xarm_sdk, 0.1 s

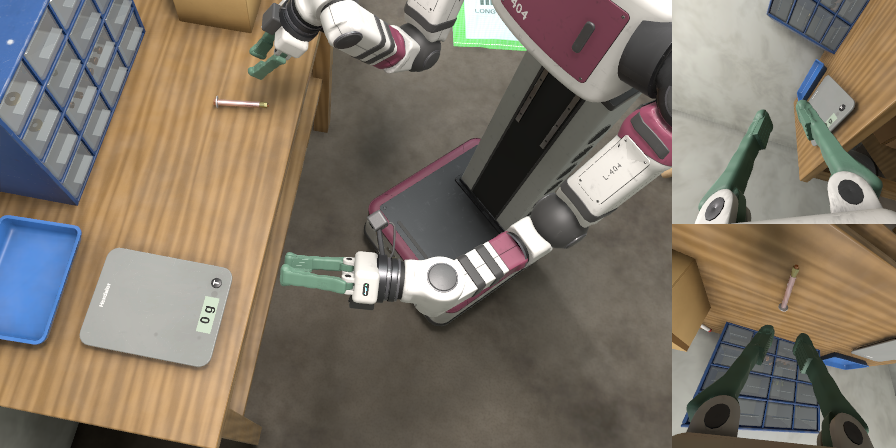R 412 -303 892, 47 -33 -82, 57 82 0, 26. L 572 54 922, 77 -64 -1, -42 -49 -77, 32. Camera 683 283 1722, -23 -29 -93, -83 56 3
right.set_servo_cartesian([412.3, -303.1, 892.5, 179.8, 34.8, 144.8])
right.set_gripper_position(222)
left.set_servo_cartesian([572.2, 53.7, 922.2, -90.5, -40.0, -129.7])
left.set_gripper_position(272)

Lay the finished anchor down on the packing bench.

finish()
